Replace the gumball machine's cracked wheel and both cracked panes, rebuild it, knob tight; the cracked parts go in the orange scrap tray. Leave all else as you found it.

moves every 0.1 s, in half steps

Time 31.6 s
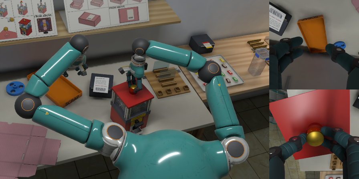C544 R532758524500600500460500592020t500481645i512519646m488518646e603711508 L462749528484594530415502447040t500529645i512472646m488472646e433725454

R498498501500398500500
R498498501500396500500
R498498501500396500500e498516505
R498498501498396501500
R498498501500396500500
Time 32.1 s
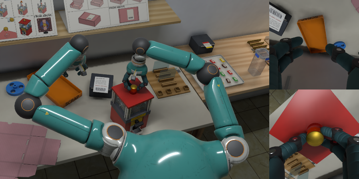C544 R532758524500600500400500508020t500481645i512519646m488517646e603716510 L462749528484594530415502447040t500529645i512472646m488472646e433726454

R497498502500396500500e495510503
R496498500500396500500
R497498499500396500500
R497498499500396500500e495512503
R497498499500396500500e498494497
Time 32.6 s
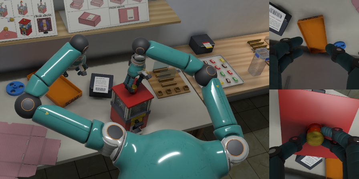C544 R532758525500600500437500422020t500481645i512519646m488517646e602719511 L462749528484594530415502447040t500529645i512472646m488472646e433725454

R497498499500396500500e499486494
R497498499500396500500
R497498499500396500500
R496498497500396500500e501498497
R496498497501396502500e500486496
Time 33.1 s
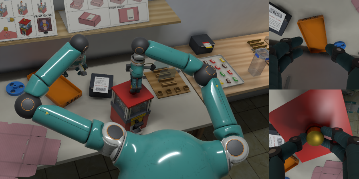C544 R531758525500600500520500402020t500481645i512519646m488517646e601719511 L462749528484594530415502447040t500529645i512472646m488472646e433725454

R499498498501396502500
R499498498500396500500
R499498498500398500500e497508502
R499498498500412500500
R499498498500430500500
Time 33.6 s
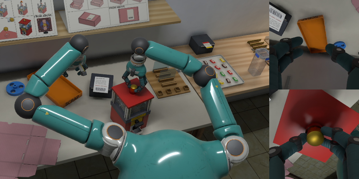C544 R531758524500600500591500458020t500481645i512519646m488518646e601720511 L462749528484594530415502447040t500529645i512472646m488472646e433725454

R499498498500460500500
hold
hold
R500498500501504502500t500511496i500492498m500492498
R500498500501510502500t500504498i500497499m500497499
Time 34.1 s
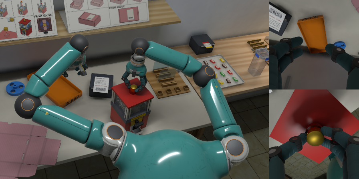C544 R531758524500600500596500473020t500481645i512519646m488518646e601721511 L462749528484594530415502447040t500529645i512472646m488472646e433725454

R500498500500526500500t500499500i500501500m500501500
R500500500498548501500t500498500i500502500m500502500e499490498
R500500500500574500500t500497500i500503500m500503500
R500500500500596500500t500496500i500504500m500504500
R500500500500604500500i500504500e504486495
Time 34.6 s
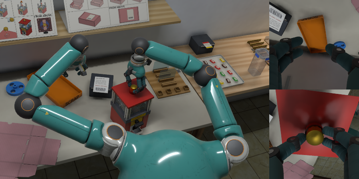C544 R531758524500600500569500427027t500477645i512522646m488521646e601720511 L462749528484594530415502447040t500529645i512472646m488472646e433725454

R501500502500606500500t500497500i500502500m500503500
R503500501500606500500m500502500
R502500499500606500500e504484495
R500500500500606500500t500499500m500501500
R500500500500606500500m500501500
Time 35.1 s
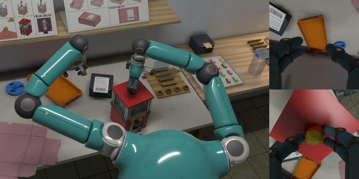C544 R531758524500600500476500403033t500474645i512525646m488524647e602715509 L462749528484594530415502447040t500529645i512472646m488472646e433725454

R503500501499606498500e502484492
R502498499500606500500
R500498500500606500500
R500500500500606500500e501480490
R499502498500608500500
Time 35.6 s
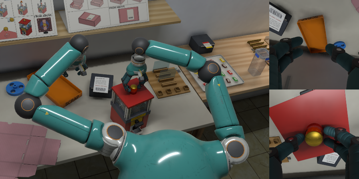C544 R532758524500600500405500468034t500474645i512525646m488525647e603711507 L462749528484594530415502447040t500529645i512472646m488472646e433725454

R499500498500608500500
R500500500500606500500e500480488
R500500500500606500500
R499500498500606500500e499478487
R499500498500606500500
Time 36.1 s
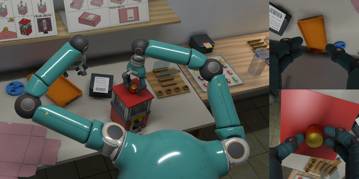C544 R531758524500600500430500571034t500474645i512525646m488525647e603706504 L462749528484594530415502447040t500529645i512472646m488472646e433725454

R500498500500606500500
R500500500500606500500
R500500500500606500500e498496497
R500500500500606500500e499504503
R498500501500606500500
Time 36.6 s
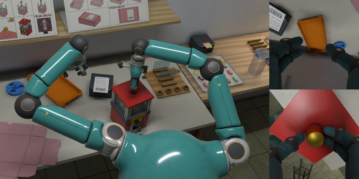C544 R531758524500600500512500599034t500474645i512525646m488525647e602704503 L462749528484594530415502447040t500529645i512472646m488472646e433725454

R498500501500608500500e498502501
R499500498500606500500
R500500500500606500500e499504503
R501500502502606499500
R499502503500604500500
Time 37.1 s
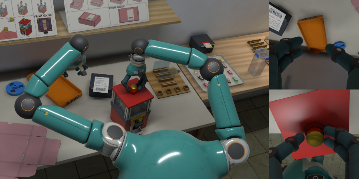C544 R531758524500600500594500534034t500474645i512525646m488525647e602703502 L462749528484594530415502447040t500529645i512472646m488472646e433726454

R498500501500590500500
R500500500500570500500
R499500498500540500500
hold
hold
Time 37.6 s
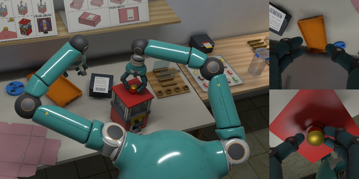C544 R531758524500600500600500491034t500474645i512525646m488525647e602701501 L462749528484594530415502447040t500529645i512472646m488472646e433726454

hold
R500500500500496500500t500505500i500495500m500495500e498494497
R500500500500494500500
R500500500500490500500m500495500
R500500500500482500500t500505500i500500501m500495500
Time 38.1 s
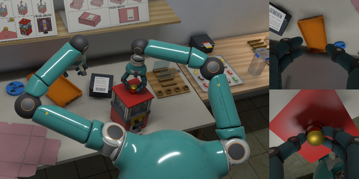C544 R531758524500600500600500498025t500479645i512521647m488520647e601701500 L462749528484594530415502447040t500529645i512472646m488472646e433725454

R500500500500460500500t500505500i500501500m500495500
R500500500500436500500t500505500m500499500
R500500500500416500500t500503499i500495499m500497499
R502500499500402500500t500508497i500490497m500493497e504516511
R503500501500396500500t500513494i500486495m500488495
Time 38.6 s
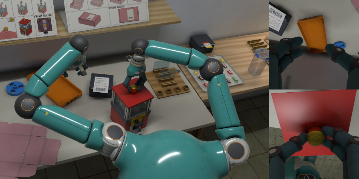C544 R531758524500600500576500565021t500481646i512521647m488519647e602705503 L462749528484594530415502447040t500529645i512472646m488472646e433725454

R501500502500396500500t500514494i500487496m500488496
R500498500500396500500t500515494i500487496m500488496e501516511
R500498500500396500500
R498498501500396500500
R498498501498396501500e500516509
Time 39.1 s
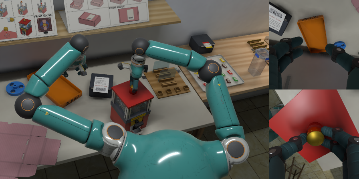C544 R532758524501600500489500599020t500481645i512520646m488518646e603710507 L462749528484594530415502447040t500529645i512472646m488472646e433725454

R498498501498396501500
R498498501500396500500
R498498501500394500500e498514505
R498498501498394501500
R497498502498396501500
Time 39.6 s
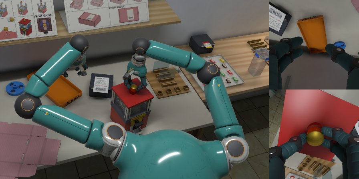C544 R532758524500600500411500545020t500481645i512520646m488517646e603714509 L462749528484594530415502447040t500529645i512472646m488472646e433725454

R496498500501396502500e496512505
R497498499501394502500
R497498499500394500500
R497498499500396500500e490508503
R497498499500396500500
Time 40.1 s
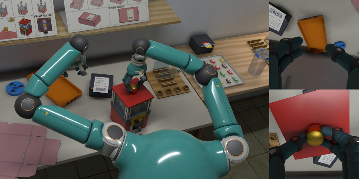C544 R532758525500600500413500450020t500481645i512520646m488517646e602718511 L462749528484594530415502447040t500529645i512472646m488472646e433725454

R496498497500396500500e496498497
R496498497500396500500e498494497
R496498497500394500500
R497498499500394500500e496504500
R499498498500396500500e500488496
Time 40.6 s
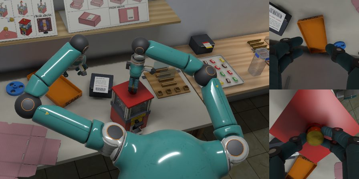C544 R531758525500600500494500400020t500481645i512520646m488517646e601719511 L462749528484594530415502447040t500529645i512472646m488472646e433725454

R498498497500396500500t500513495i500490497m500492498
R498498497500396500500t500511496i500492498m500494498e496502500
R499498498500394500500t500513495i500491497m500493498
R499498498500396500500t500514494i500489497m500491497
R499498498500398500500t500511496i500491498m500493498e497508502
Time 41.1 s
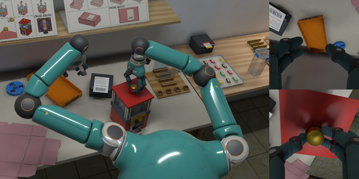C544 R531758524500600500579500439020t500481645i512520647m488518646e601720511 L462749528484594530415502447040t500529645i512472646m488472646e433725454

R499498498500412500500
R499498498500430500500i500491497
R500498500500460500500
hold
R500498500
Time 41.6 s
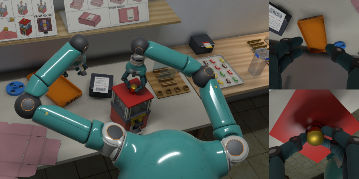C544 R531758524501600500597499478021t500481645i512520647m488518647e600722511 L462749528484594530415502447040t500529645i512472646m488472646e433725454

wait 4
R500496500
hold
hold
R500498500501502502500t500509497i500493498m500494498
R500498500501510502500t500503499i500497499m500498499
R500496500498528501500t500499500i500501500m500501500
R501498502500548500500t500498500i500502500m500502500e501490497
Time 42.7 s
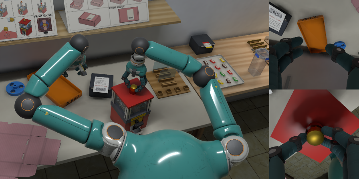C544 R531758524500600500596500472022t500480646i512521647m488519647e601722511 L462749528484594530415502447040t500529645i512472646m488472646e433725454

R501498502500572500500t500497500i500504500m500503500
R500498500500594500500t500496500i500505500m500504500
R501500502500604500500t500495500i500504500m500505500e503486496
R501500502499608498500i500501500m500504500
R502500499500608500500t500498500m500502500
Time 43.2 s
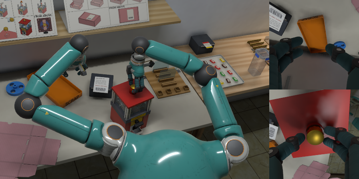C544 R531757525500600500547500411033t500475646i512526647m488524647e601718510 L462749528484594530415502447040t500529645i512472646m488472646e433725454

R502502499500606500500e507486496
R502500499500606500500
R500500500500608500500
R500500500500608500500e505484493
R500500500500608500500
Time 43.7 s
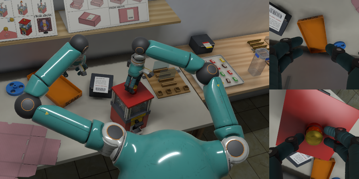C544 R531757524500600500441500419034t500474646i512525647m488525647e602715509 L462749528484594530415502447040t500529645i512472646m488472646e433725454

R502500499500606500500e502480492
R502500499500606500500
R500498500500606500500
R499500498498608501500e500482491
R499500498500608500500
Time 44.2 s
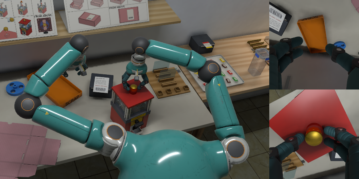C544 R532757524500600500400500507034t500474646i512525647m488525647e603710507 L462749528484594530415502447040t500529645i512472646m488472646e433725454

R500500500500606500500e499478487
R499502498500606500500
R500500500500608500500
R500500500500606500500e497478486
R500500500500606500500
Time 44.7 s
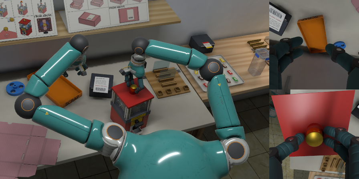C544 R531758524500600500453500588034t500474646i512525647m488525647e602704503 L462749528484594530415502447040t500529645i512472646m488472646e433725454

R499498498500608500500e498494497
R498500501500606500500
R498500501500606500500e498502501
R500500500500608500500
R500500500500608500500e499502503
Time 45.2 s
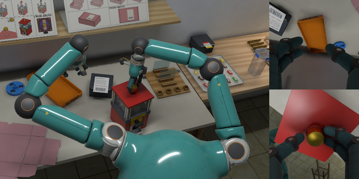C544 R531757524500600500550500587034t500474646i512525647m488525647e602703502 L462749528484594530415502447040t500529645i512472646m488472646e433725454

R498500501500606500500
R498502501500606500500
R500500500502604499500
R500498500500590500500e495480482
R500500500500570500500
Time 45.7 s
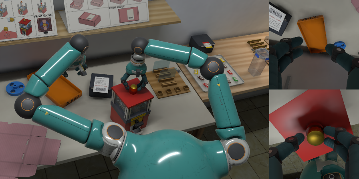C544 R531757524500600500600500509034t500474646i512525647m488525647e601700500 L462749528484594530415502447040t500529645i512472646m488472646e433725454

R500500500500540500500
hold
hold
hold
hold
R500502500
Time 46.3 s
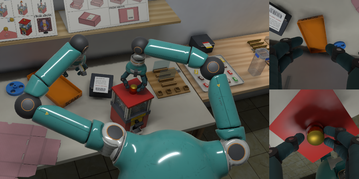C544 R531757524500600500600500492034t500474646i512525647m488525647e601699499 L462749528484594530415502447040t500529645i512472646m488472646e433726454

hold
hold
hold
R500500500500498500500t500506500i500494500m500494500
R500500500500494500500
R500500500500490500500t500506500i500494500m500494500
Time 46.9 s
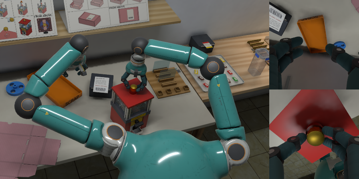C544 R531758524500600500600500494027t500478646i512522647m488522647e601700499 L462749528484594530415502447040t500529645i512472646m488472646e433726454

R500500500500482500500t500506500i500497500m500494500
R499500498500460500500t500506499i500499499m500499499
R499500498500436500500t500504498i500496498m500496498
R502500499500416500500t500509496i500490497m500491497e505514513
R502500499500402500500t500514494i500486495m500486495
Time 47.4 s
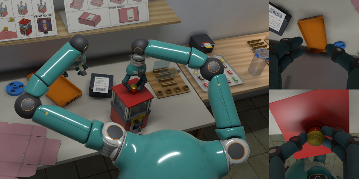C544 R531758524500600500588500548021t500481645i512520647m488519647e602702502 L462749528484594530415502447040t500529645i512472646m488472646e433725454

R500498500500396500500e502516512
R500498500500396500500t500512496i500489497m500489497
R500498500500396500500t500511496i500491498m500491498
R500498500500396500500t500512495i500490497m500490497e501518511
R500498500500396500500t500514494i500489496m500489496
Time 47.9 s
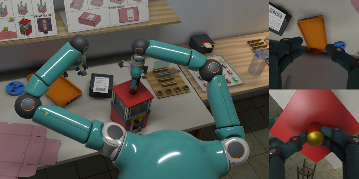C544 R532758524500600500509499600020t500481645i512519647m488519647e603707505 L462749528484594530415502447040t500529645i512472646m488472646e433725454

R498498501498396501500t500515494i500488496m500488496
R498498501498396501500e500516509
R498498501500396500500
R498498501500396500500
R498498501498396501500e501514506
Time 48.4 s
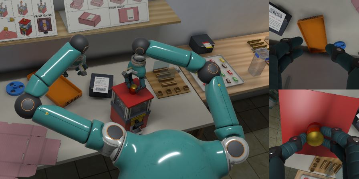C544 R532758524500600500422500563020t500481645i512518646m488518647e603713508 L462749528484594530415502447040t500529645i512472646m488472646e433725454

R498498501498396501500
R498498501500396500500
R497498499500396500500
R497498499500396500500e495510503
R497498499500396500500
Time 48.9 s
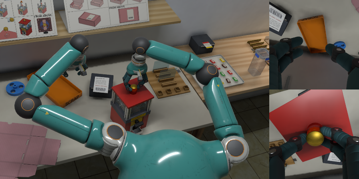C544 R532758524500600500405500470020t500481645i512518646m488518647e603717510 L462749528484594530415502447040t500529645i512472646m488472646e433725454

R497498499500398500500
R497498499500396500500e495510503
R497498499500396500500e498494497
R497498499500396500500e500492496
R497498499500396500500
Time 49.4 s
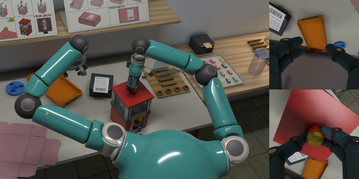C544 R531757525500600500472500404020t500481645i512518646m488518647e602718510 L462749528484594530415502447040t500529645i512472646m488472646e433725454

R497498499500396500500e497510502
R497500499500396500500e499498498
R499498498500396500500e500488496
R499498498500396500500
R499498498500396500500e497506502
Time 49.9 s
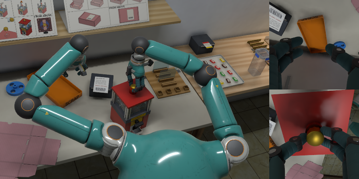C544 R531757524500600500564500423020t500481645i512518646m488518647e601718510 L462749528484594530415502447040t500529645i512472646m488472646e433725454

R499498498500398500500
R499496498500412500500
R500498500500432500500
R500498500500460500500
Rt500513495i500491497m500491497
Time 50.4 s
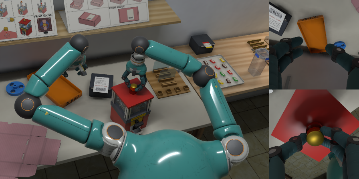C544 R531757524500600500597500475020t500481645i512518646m488518647e600721511 L462749528484594530415502447040t500529645i512472646m488472646e433725454

Rt500510496i500493498m500492497
hold
hold
R500498500
R500496500
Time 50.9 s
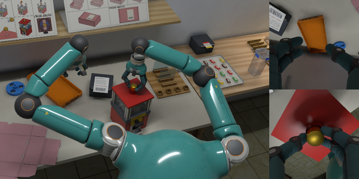C544 R531757524500600500597500475020t500481645i512519647m488519647e600721511 L462749528484594530415502447040t500529645i512472646m488472646e433725454

R500494500
R500494500
hold
hold
hold
R502486499e502486495
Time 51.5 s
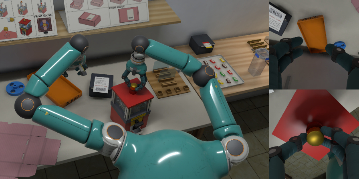C544 R531756524500600500597500475020t500481645i512519647m488519647e600720511 L462749528484594530415502447040t500529645i512472646m488472646e433725454

R505476502500502500500
R527478512500512500500
R552486524500522500500t500512496i500491497m500491497
R570500532500530500500t500513495i500489496m500489496e569498517
R577512535500534500500t500515494i500488496m500488496e576490513
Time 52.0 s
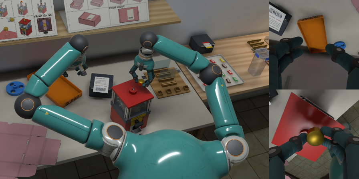C544 R541752528500600500592500460020t500481645i512519647m488519647e609718512 L462749528484594530415503447040t500529645i512472646m488472646e433725454

R574528534500536500500e579498511
R569542530500536500500e576516513
R559558524500536500500e565528514
R550570520500536500500e555534513
R540578514500536500500e545536511
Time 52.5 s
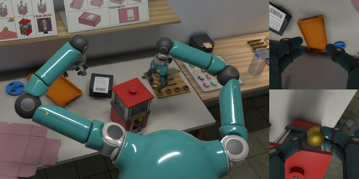C544 R559765536500600500573500432020t500482645i512519647m488518647e628722516 L462749528484594530415502447040t500529645i512472646m488472646e433725454

R531582510500536500500e542540509
R525584509500536500500e532536508
R525588504499536498500
R523586503500534500500
R523590503500534500500
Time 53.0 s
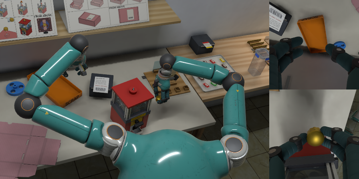C544 R566789538500600500546500411020t500482645i512519647m488518647e638733518 L462749528484594530415502447040t500529645i512472646m488472646e433725454

R523588503500536500500
R521584504500536500500
R515582503500530500500
R510574501500520500500
R507558501500510500500
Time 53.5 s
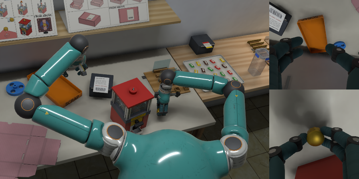C544 R571812538500600500519499402020t500482645i512519647m488518647e642746519 L462749528484594530415502447040t500529645i512472646m488472646e433725454

R503540501
R500526500
R500516500
R500508500
hold
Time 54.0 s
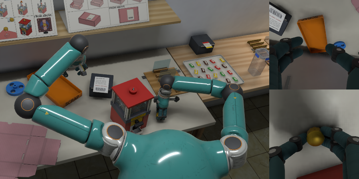C544 R572819538500600500517500402020t500482645i512519646m488518646e642750519 L462749528484594530415502447040t500529645i512472646m488472646e433725454

hold
R500506500t500511496i500491497m500491497
R500508500t500504499i500497499m500497499
Rt500499500i500501500m500501500
Rt500498500i500502500m500502500
Rt500496500i500504500m500504500
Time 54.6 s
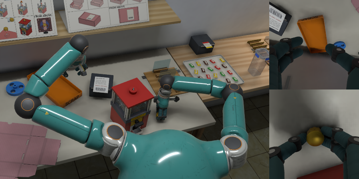C544 R572819539500600500517500402022t500480645i512519646m488519646e642750519 L462749528484594530415502447040t500529645i512472646m488472646e433725454

Rt500495500i500505500m500505500
Rt500491501i500509501m500509501
R501502497t500489501i500511501m500511501
R501490497t500486501i500514501m500514501
R502472499t500488501i500512501m500512501
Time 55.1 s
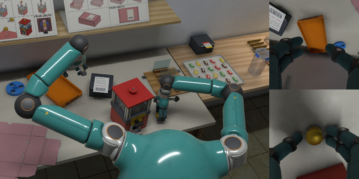C544 R572817538500600500517500402046t500468645i512531647m488531647e642750519 L462749528484594530415502447040t500529645i512472646m488472646e433725454

R500448500t500496500i500504500m500505500
R499430498500508500500t500501500i500499500m500499500
R495416496500522500500t500504500i500496500m500496500
R494408497500532500500e495446496
R494406497500536500500e494442494
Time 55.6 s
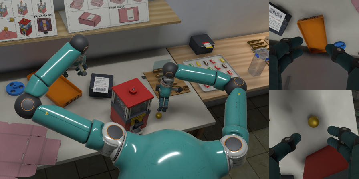C544 R571796538500600500500500400046t500468646i512531647m488531647e642739518 L462749528484594530415502447040t500529645i512472646m488472646e433725454

R492406498500536500500e487448493
R490406499500536500500e484450493
R485408497500536500500e479448491
R479410496498536501500e472448491
R472414491497536499500e462448489
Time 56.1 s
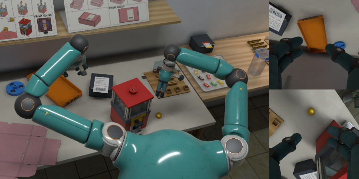C544 R566771537499600500465500406045t500468646i512531647m488531647e638725516 L462749528484594530415502447040t500529645i512472646m488472646e433725454

R461420487499536498500
R449428483500536500500
R439440477500536500500
R429454471500536500500
R421468466500536500500
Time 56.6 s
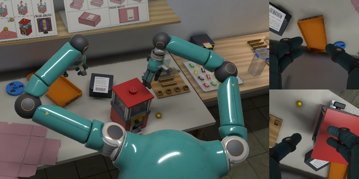C544 R550754531500600500435500424045t500468646i512531647m488531647e622714512 L462749528484594530415502447040t500529645i512472646m488472646e433725454

R420480462500536500500e427476479
R422492463500534500500e430480477
R434498468500528500500e441488480
R455500477500520500500
R475500489500512500500
